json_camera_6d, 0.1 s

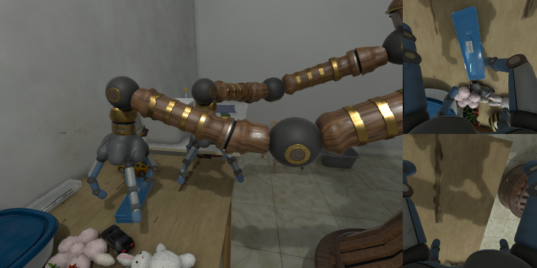R 39 122 746, 10 91 40, 64 24 -73, 195, tips 0 -137 159, 137 0 162, 0 137 162, -137 0 162. L -227 161 592, -12 93 35, 85 -8 51, 95, tips 0 57 179, 145 0 159, 0 -58 179, -145 0 158. Camera 433, -4 -94 -35
{"right": {"position": [0.039, 0.122, 0.746], "rotation": [0.765, -0.328, 0.555, 0.636, 0.245, -0.732], "gripper": 0.195, "thumb": [0.000, -0.137, 0.159], "index": [0.137, 0.000, 0.162], "middle": [0.000, 0.137, 0.162], "ring": [-0.137, 0.000, 0.162]}, "left": {"position": [-0.227, 0.161, 0.592], "rotation": [-0.505, -0.359, 0.785, 0.855, -0.080, 0.513], "gripper": 0.095, "thumb": [0.000, 0.057, 0.179], "index": [0.145, 0.000, 0.159], "middle": [0.000, -0.058, 0.179], "ring": [-0.145, 0.000, 0.158]}}

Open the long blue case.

{"right": {"position": [0.039, 0.122, 0.746], "rotation": [0.764, -0.328, 0.555, 0.636, 0.245, -0.732], "gripper": 0.195, "thumb": [0.000, -0.136, 0.159], "index": [0.138, 0.000, 0.161], "middle": [0.000, 0.138, 0.161], "ring": [-0.138, 0.000, 0.161]}, "left": {"position": [-0.229, 0.157, 0.598], "rotation": [-0.495, -0.370, 0.786, 0.860, -0.082, 0.503], "gripper": 0.095, "thumb": [0.000, 0.057, 0.178], "index": [0.147, 0.000, 0.157], "middle": [0.000, -0.058, 0.179], "ring": [-0.147, 0.000, 0.158]}}
